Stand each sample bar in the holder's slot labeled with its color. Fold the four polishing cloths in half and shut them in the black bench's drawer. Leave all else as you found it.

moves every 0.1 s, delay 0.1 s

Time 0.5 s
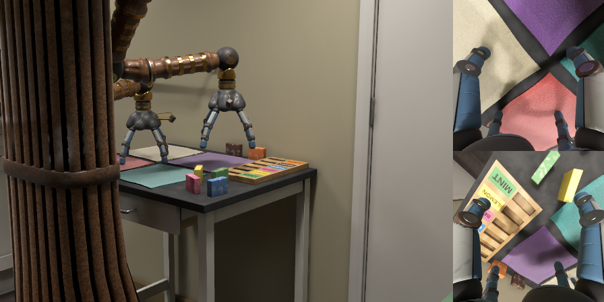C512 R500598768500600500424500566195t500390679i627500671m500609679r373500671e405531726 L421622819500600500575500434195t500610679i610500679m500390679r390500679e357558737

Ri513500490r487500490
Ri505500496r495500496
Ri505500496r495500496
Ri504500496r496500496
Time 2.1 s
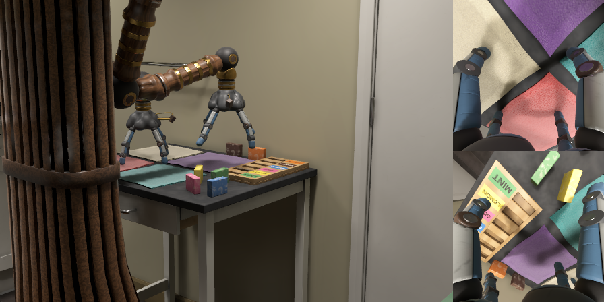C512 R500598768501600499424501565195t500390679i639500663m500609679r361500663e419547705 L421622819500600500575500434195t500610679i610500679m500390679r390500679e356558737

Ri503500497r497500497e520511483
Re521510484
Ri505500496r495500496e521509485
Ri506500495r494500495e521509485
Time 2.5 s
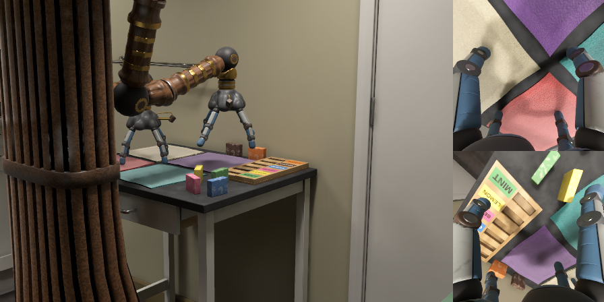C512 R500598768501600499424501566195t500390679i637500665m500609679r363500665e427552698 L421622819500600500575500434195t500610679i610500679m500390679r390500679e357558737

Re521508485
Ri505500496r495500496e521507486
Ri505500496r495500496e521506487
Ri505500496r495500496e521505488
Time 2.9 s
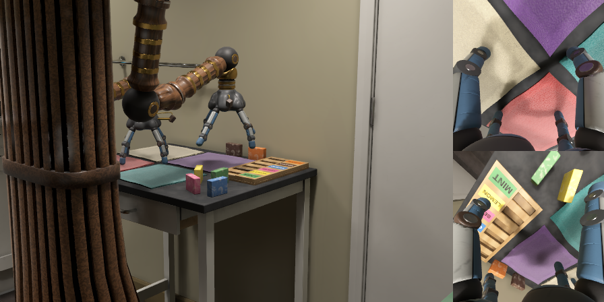C512 R500598768500600500424501566195t500390679i642500661m500609679r358500661e436556691 L421622819500600500575500434195t500610679i610500679m500390679r390500679e357558737

Ri503500497r497500497e520505489
Re519504490
Re517503491
Re516502492
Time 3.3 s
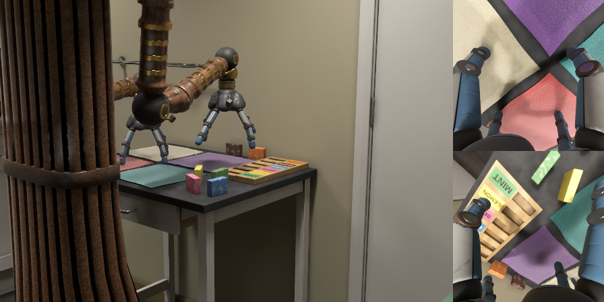C512 R500598768500600500424501566195t500390679i645500658m500609679r355500658e444558686 L421622819500600500575500434195t500610679i610500679m500390679r390500679e356558737

Re514502493
Re513502494
Re512501495
hold
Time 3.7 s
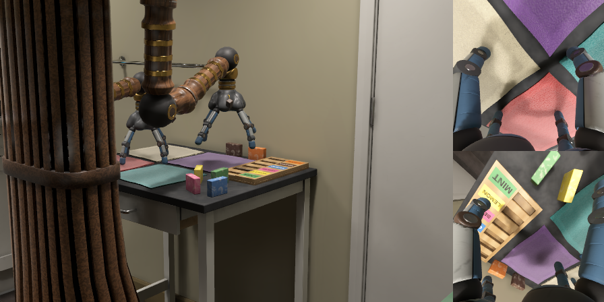C512 R500598768500600500424500566195t500390679i646500658m500609679r354500658e449559683 L421622819500600500575500434195t500610679i610500679m500390679r390500679e356558737

Re509501496
hold
Re509501497
hold
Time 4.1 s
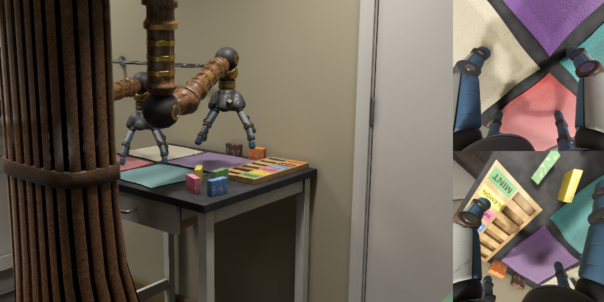C512 R500598768500600500424500566195t500390679i646500658m500609679r354500658e452559681 L421622819500600500575500434195t500610679i610500679m500390679r390500679e356558737

hold
Re507500498
hold
hold
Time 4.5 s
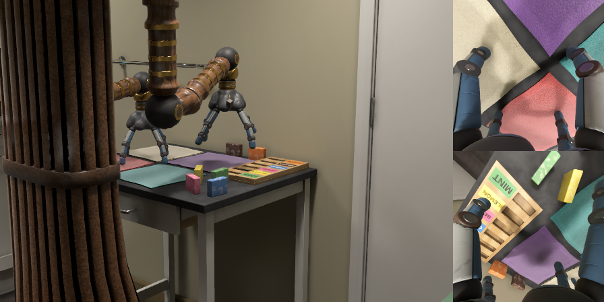C512 R500598768500600500424500566195t500390679i646500658m500609679r354500658e454559680 L421622819500600500575500434195t500610679i610500679m500390679r390500679e356558737

Re505500498
hold
hold
hold
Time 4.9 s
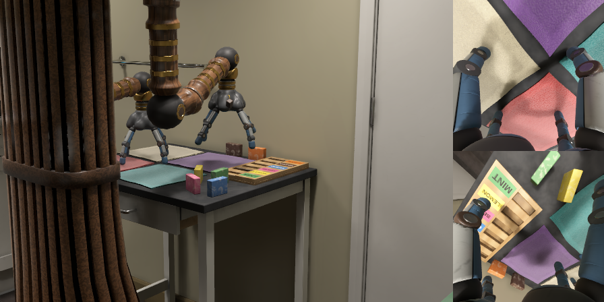C512 R500598768500600500424500565195t500390679i646500658m500609679r354500658e455559680 L421622819500600500575500434195t500610679i610500679m500390679r390500679e356558737

Re505500499
hold
hold
R500499498500501500500t500506500m500495500
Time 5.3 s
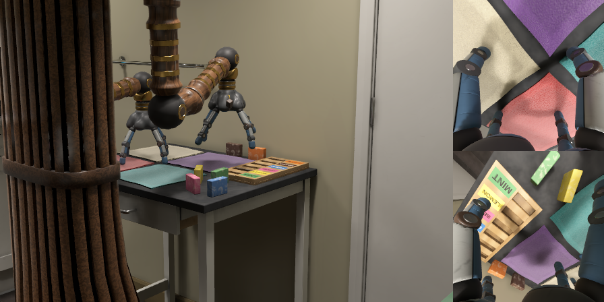C512 R500598768500600500424500565195t500390679i646500658m500609679r354500658e456559679 L421622819500600500575500434195t500610679i610500679m500390679r390500679e356558737

R499500496500503500500t500512500m500489500
R497500495500504500500t500512500m500489500
R497500494500505500500t500509500m500489500e498500495
R497500492500506500500t500506500m500489500e497500494
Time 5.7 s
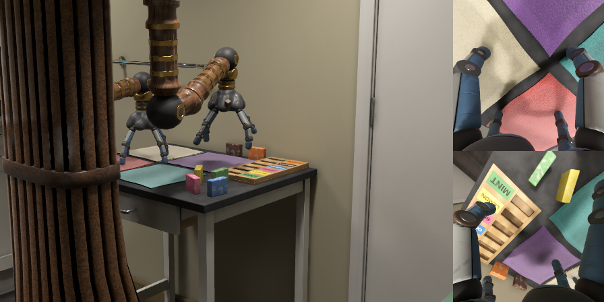C512 R499598767500600500428500569175t500403679i646500658m500598679r354500658e455559678 L421622819500600500575500434195t500610679i610500679m500390679r390500679e356558737

R496500491500507500500t500504500m500489500e494501494
R496500490500508500500t500505500m500489500
R495500489500509500500t500507500m500489500
R495500488500510500500t500508500m500489500
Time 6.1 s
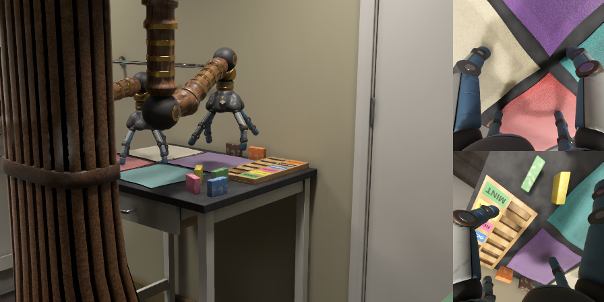C512 R498598763500600500436500577154t500410679i646500658m500584679r354500658e452559676 L421622819500600500575500434195t500610679i610500679m500390679r390500679e356558737

R494500487500511500500t500508500m500489500
R493501486500512500500t500508500m500489500
R493501485500512500500t500508500m500489500
R494500485500512500500t500508500m500488500
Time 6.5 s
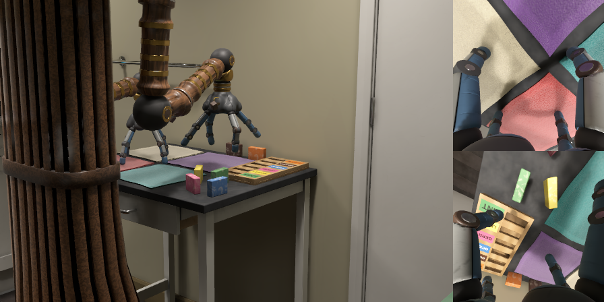C512 R495598758500600500450500587130t500421679i646500658m500570679r354500658e447559672 L421622819500600500575500434195t500610679i610500679m500390679r390500679e357558737

R494500485500513500500t500508500m500488500
R493501485499513500500t500508500m500488500
R493501485499512500500t500511500m500487500
R493500486500512500500t500512500m500487500
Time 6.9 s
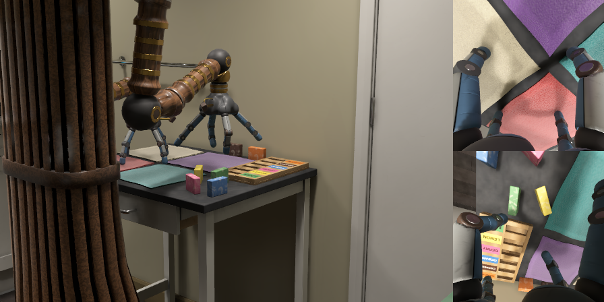C512 R492599751500600500468500595105t500431679i646500658m500556679r354500658e440558668 L421622819500600500575500434195t500610679i610500679m500390679r390500679e357558737

R493500486500513500500t500512500m500487500
R494501485500513500500t500513500m500487500e492497487
R494501485500512500500t500513499m500487499e495497485
R494501485500512500500t500513499m500493499e492497487
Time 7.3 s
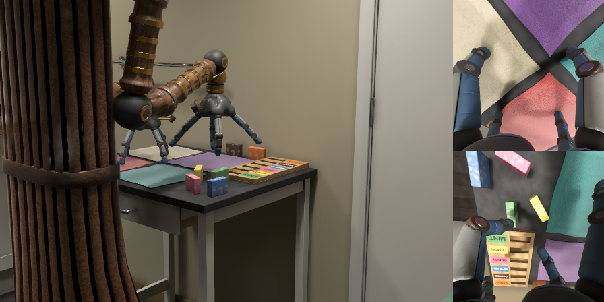C512 R490599745500600500487500599072t500448679i646500658m500540679r354500658e434556663 L421622819500600500575500434195t500610679i610500679m500390679r390500679e357558737

R493501485500513500500t500513500m500494500e492497488
R493500485500513500500t500511500e494497486
R493501485499512500500t500502500m500498500e495496485
R494501485500512500500t500507497i497500503m500487495r503500503e493496487
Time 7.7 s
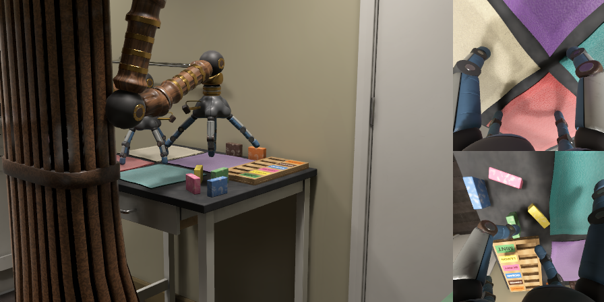C512 R487600739500600500507500600050t500463679i646500658m500533679r354500658e430555657 L421622819500600500575500434195t500610679i610500679m500390679r390500679e357558737

R494501485500512500500t500502500i501500500m500499500r499500500e492496487
R494500485500513500500t500503501e491495488
R493500486500513500500t500502502i501500499r499500499e491494488
R493501486500512500500t500505498i499500501m500492497r501500501e490494488
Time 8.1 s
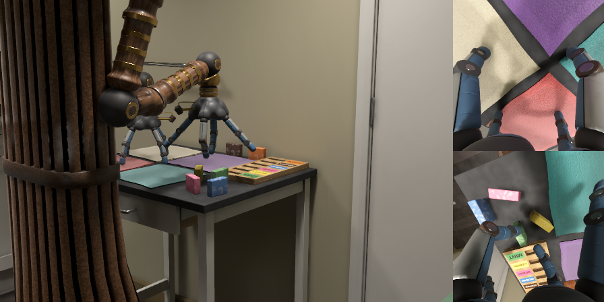C512 R484600733500600500526500597044t500466679i645500658m500530679r355500658e426553651 L421622819500600500575500434195t500610679i610500679m500390679r390500679e357558737

R493501485500512500500t500501500i501500499m500501500r499500499e491494487
R493500485500513500500e490494488
R493501485500513500500
R494501485500512500500e489493489
